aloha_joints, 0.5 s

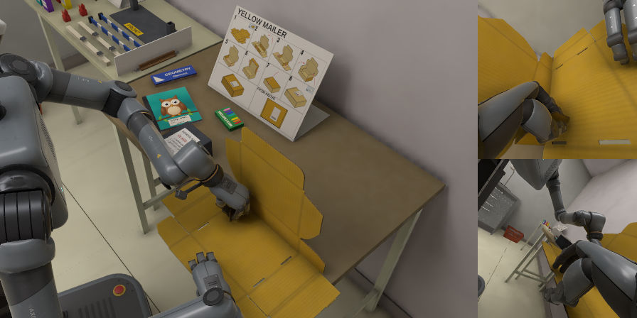R joints -14 31 18 111 105 -97 -78, 369 -271 824, 5 52 -85, 7 85 52, 42, tips 18 16 124, 26 73 125, 6 75 125, -15 75 121. L joints 53 21 -71 99 25 -66 39, 519 -139 842, 12 10 -99, -67 74 -1, 0, tips 18 -31 123, 23 -46 123, 6 -45 123, -14 -43 54. Torso joints 629. Base. Camera 231 -826 1833, 28 64 -72, 92 -40 0
[0.917, 0.359, -1.246, 1.723, 0.444, -1.148, 0.678, 0.00, 0.018, -0.031, 0.123, 0.023, -0.046, 0.123, 0.006, -0.045, 0.123, -0.014, -0.043, 0.054, -0.239, 0.549, 0.306, 1.940, 1.827, -1.690, -1.358, 0.43, 0.018, 0.016, 0.124, 0.026, 0.073, 0.125, 0.006, 0.075, 0.125, -0.015, 0.075, 0.121, 0.629, 0.000, 0.000, 0.000]

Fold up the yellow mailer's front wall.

[0.903, 0.361, -1.251, 1.709, 0.444, -1.127, 0.680, 0.00, 0.019, -0.042, 0.120, 0.023, -0.041, 0.121, 0.006, -0.040, 0.120, -0.013, -0.043, 0.056, -0.292, 0.556, 0.333, 2.178, 1.673, -1.508, -1.076, 0.22, 0.018, 0.025, 0.122, 0.026, 0.068, 0.124, 0.006, 0.072, 0.124, -0.014, 0.068, 0.121, 0.628, 0.000, 0.000, 0.000]
